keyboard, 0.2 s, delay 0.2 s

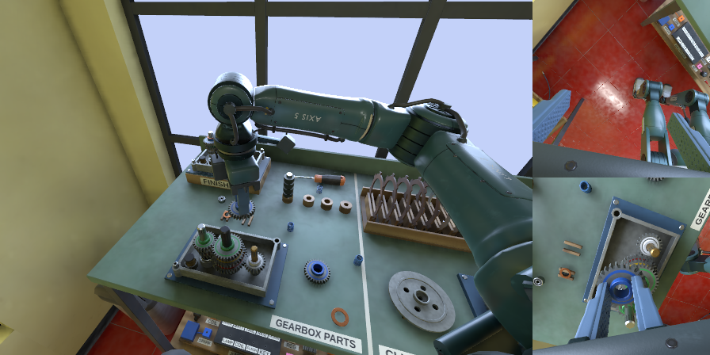R -49 318 328, 0 100 1, 31 1 -95, 24. L -445 226 60, 0 100 -1, 94 0 34, 110. Base. Head -20 38. Camera 496, 0 61 79, 100 0 0

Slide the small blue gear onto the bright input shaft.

R> a11 f7 s3 x24
